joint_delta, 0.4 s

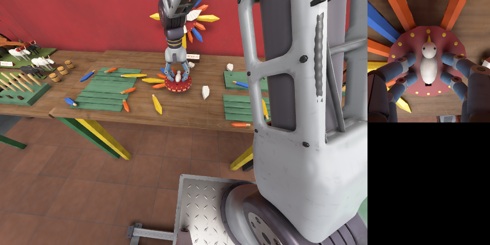R joints -28 36 88 -3 56 119, 850 280 913, 2 -5 -100, 3 -100 5, 39, tips 19 -27 146, 18 28 147, -18 28 147, -18 -28 147. Torso joints 339. Base. Camera 306 197 1299, 56 6 -83, 10 -100 0

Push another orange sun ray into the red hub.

R525413581500504373501t500501500i500500499m500499500r500501500 B500500500
